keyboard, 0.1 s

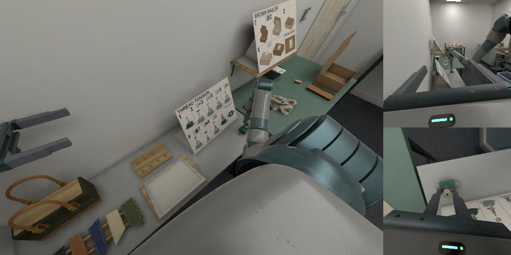R 350 731 604, 1 100 -1, -93 1 -36, 37. L -355 340 261, 86 7 50, 51 -12 -85, 128. Camera 832, 0 80 60, 100 0 0

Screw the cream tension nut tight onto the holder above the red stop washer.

R> q12
